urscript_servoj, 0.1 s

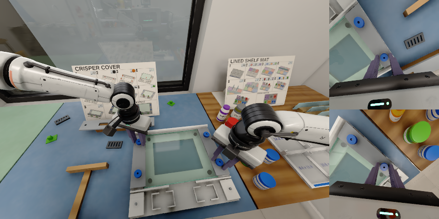R joints 81 59 -91 135 -99 88 -56, 316 -212 46, 0 0 -100, -74 -67 1, 34. L joints 110 30 -122 113 98 -64 60, 398 123 47, 0 0 -100, 29 96 0, 34. Torso joints 377. Base. Camera 151 2 499, 71 2 -71, 2 -100 0
servoj([1.4079, 1.0292, -1.5819, 2.3500, -1.7350, 1.5279, -0.9856]) # right
rq_move(187) # right
servoj([1.9152, 0.5252, -2.1272, 1.9759, 1.7116, -1.1134, 1.0407]) # left
rq_move(188) # left
set_torso([0.377])
set_base([0.000, 0.000, 0.0000])

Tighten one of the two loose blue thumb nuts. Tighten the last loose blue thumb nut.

servoj([1.4167, 1.0281, -1.5919, 2.3522, -1.7360, 1.5237, -1.4401]) # right
servoj([1.9325, 0.5155, -2.1479, 1.9677, 1.7381, -1.0984, 1.4776]) # left
